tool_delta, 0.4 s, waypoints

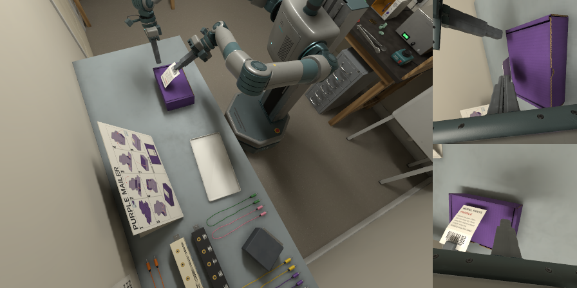R -208 830 789, 13 94 -31, -36 34 87, 0. L -104 790 718, -76 57 -32, 53 82 22, 0. Base. Camera 960, 10 92 38, 99 -11 0

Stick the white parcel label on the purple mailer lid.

R500500500 L501524514500501499500 B500500500
